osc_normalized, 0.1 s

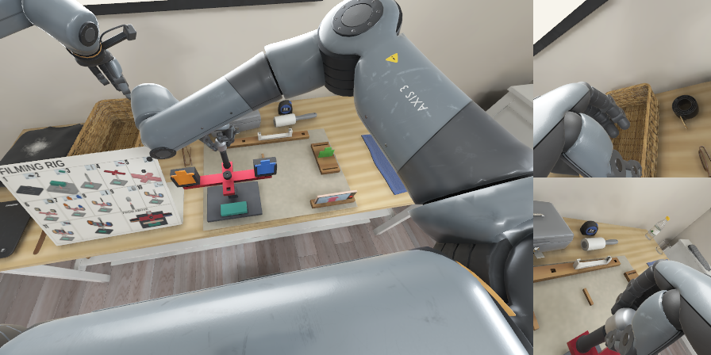R 527 54 260, -1 -6 -100, 51 -86 4, 19, tips 17 26 123, 25 61 125, 6 63 125, -14 43 56. L 689 299 358, 0 0 -100, -87 -50 0, 40, tips 17 -18 123, 26 -75 124, 6 -75 125, -13 -40 67. Base. Head -10 58. Camera 118 -11 701, 52 -9 -85, -17 -98 0

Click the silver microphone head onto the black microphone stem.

[0.001, 0.001, -0.010, 0.000, 0.000, 0.000, 0.93, 0.000, 0.000, 0.000, 0.000, 0.000, 0.000, 0.000, 0.000, 0.000, 0.000, 0.000, 0.000, 0.000, 0.000, 0.000, 0.000, 0.000, 0.000, 0.17, 0.000, 0.000, 0.000, 0.000, 0.000, 0.000, 0.000, 0.000, 0.000, 0.000, 0.000, 0.000, 0.000, 0.000, 0.000, 0.000, 0.000]
